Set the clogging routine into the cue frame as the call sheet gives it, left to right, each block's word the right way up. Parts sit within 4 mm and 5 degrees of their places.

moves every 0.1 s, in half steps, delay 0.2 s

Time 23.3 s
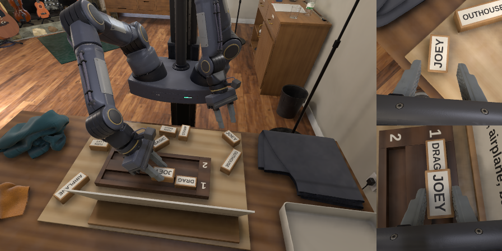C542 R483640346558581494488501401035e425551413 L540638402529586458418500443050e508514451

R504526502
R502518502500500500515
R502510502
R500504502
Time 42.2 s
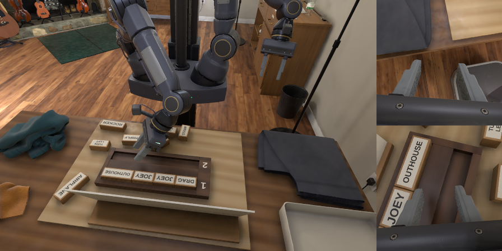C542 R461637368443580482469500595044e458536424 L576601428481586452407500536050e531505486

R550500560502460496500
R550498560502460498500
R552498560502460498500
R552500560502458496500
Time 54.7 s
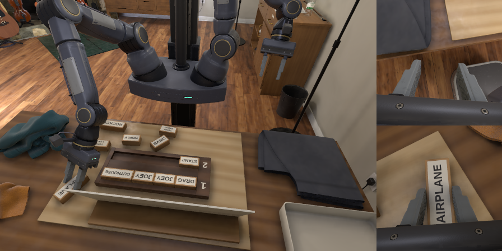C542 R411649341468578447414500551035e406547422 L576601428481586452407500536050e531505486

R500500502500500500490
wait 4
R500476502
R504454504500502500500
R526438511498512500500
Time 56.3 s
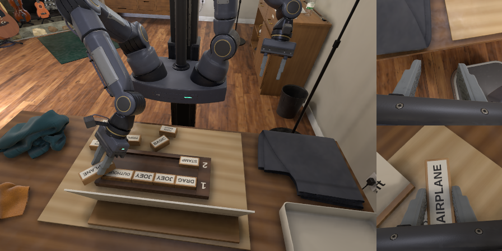C542 R436637350449578464442500581035e426542418 L576601428481586452407500536050e531505486

R581500531500538500500
R579500531500538500500
R579498531500538500500
R581498531500538500500
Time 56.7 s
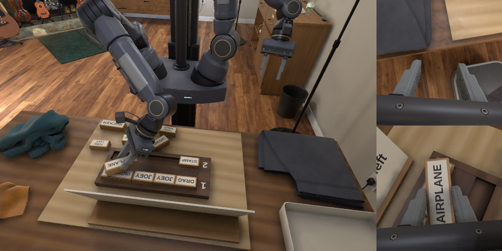C542 R455637357440578481470500595035e441547414 L576601428481586452407500536050e531505486

R579498531500538500500
R579500533500538500500
R575500530500536500500
R565500526500532500500
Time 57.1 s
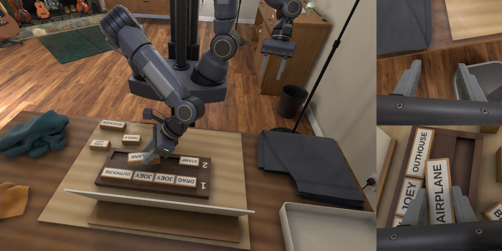C542 R472637363437578498496500600035e455555411 L577601428481586452407500536050e531505486

R553498522500526500500
R528498513500514500500
hold
hold
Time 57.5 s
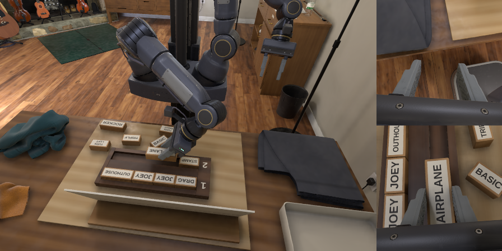C542 R481637367438578508512500599035e464561411 L577601428481586452407500536050e531505486

hold
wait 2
R496498500
hold
R496498502
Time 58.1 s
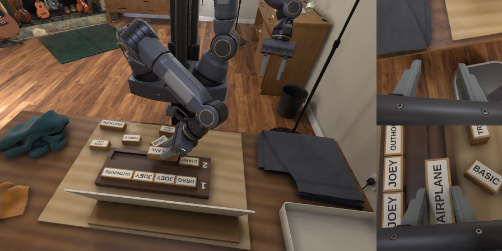C542 R481637366438578508512499599035e464561411 L577601428481586452407500536050e531505486

hold
hold
R502510502
R504524500
R504532500
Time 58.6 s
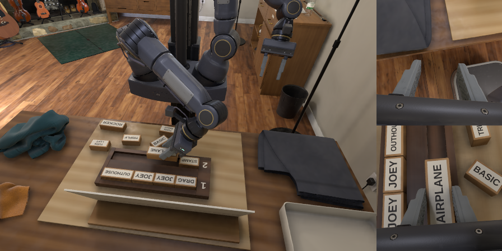C542 R481637366438578508512499599035e464561411 L577601428481586452407500536050e531505486

R502530500
R500524502
R500520502498500500515
R500512502
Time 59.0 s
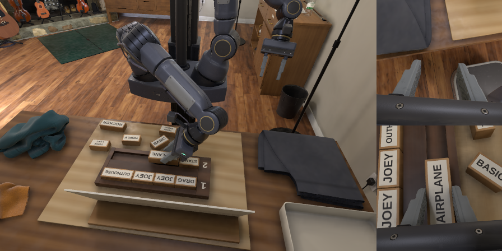C542 R482644366438578508512499599035e466566410 L577601428481586452407500536050e531505486

hold
R500500502
hold
hold
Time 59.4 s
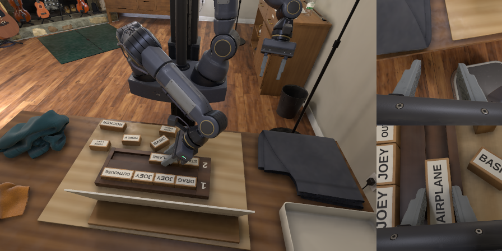C542 R482646366438578507512500599039e466566410 L577601428481586452407500536050e531505486

hold
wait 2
R498468510500494498500
R497442518500488498500
R497446530500476496500
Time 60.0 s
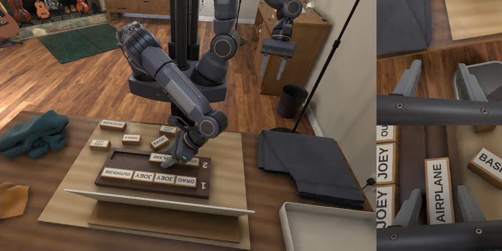C542 R482644367438578507510500599050e465565410 L577601428481586452407500536050e531505486

R497476540500466496500
R495492546500462496500
R496498548500462496500
R496500548502462494500
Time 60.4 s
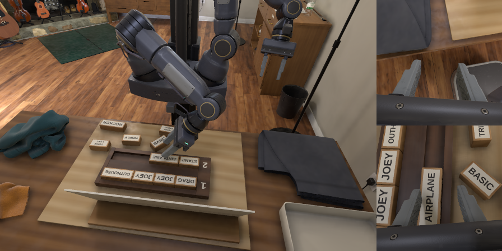C542 R481637374440580493489500599050e459551414 L577601428481586452407500536050e531505486

R497500546502462494500
R497500546502462496500e470468513
R496500548502460496500
R497500546502460496500
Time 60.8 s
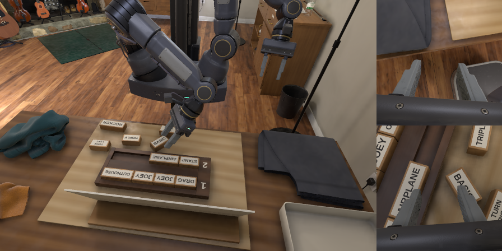C542 R481637382446582480466500594050e453543418 L577601428481586452407500536050e531505486

R495500544502462496500
R497500540504468496500
R497500532504476496500
R499500518502486498500
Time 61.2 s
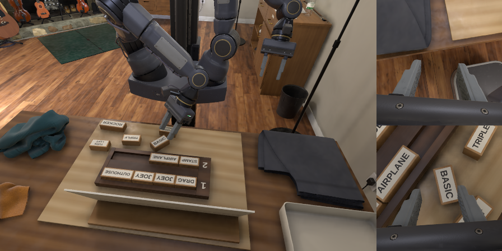C542 R480638391455583467441500581050e448537421 L576601428481586452407500536050e531505486

R500498508
hold
R498498502
R496504500
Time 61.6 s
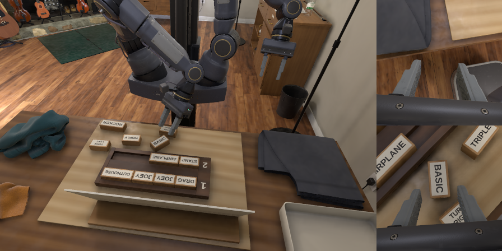C542 R480638394459584465434500575050e447535422 L576601428481586452407500536050e531505486

R486522492498500500500
R477544481
R473554479
R477546481500500500460
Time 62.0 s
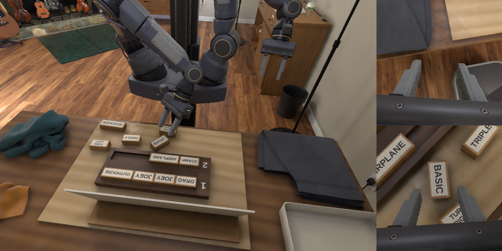C542 R478642392459584464434500575050e447538420 L576601428481586452407500536050e531505486

R484526489498498500460
R492512496498500500460
R498502500500500500500
hold
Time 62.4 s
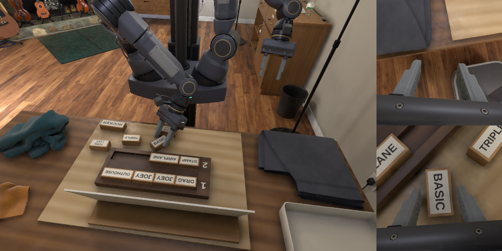C542 R475649389459584464434500575050e447542417 L576601428481586452407500536050e531505486

R498498502500500500463
hold
hold
hold
hold
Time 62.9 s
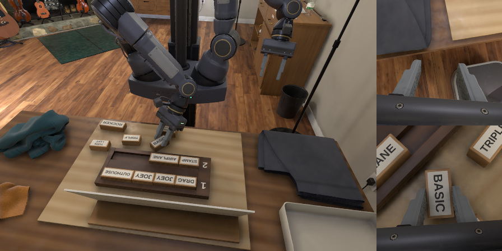C542 R475649389459584464434500575035e447542417 L576601428481586452407500536050e531505486

hold
hold
R500498502
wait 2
R500474504
R500448502500498500500
R496436498498486500500
R492446494498472502500
R490466490498462502500
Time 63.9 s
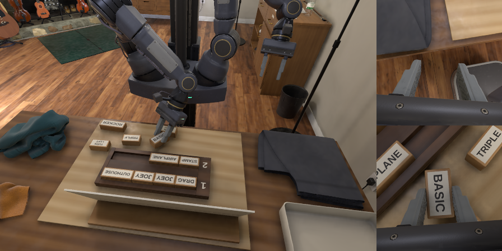C542 R475641389460584462432500573035e444536421 L577601428481586452407500536050e531505486

R490484490498460502500
R488496490498458502500
R488498490498458502500e460492511
R490498490496458500500
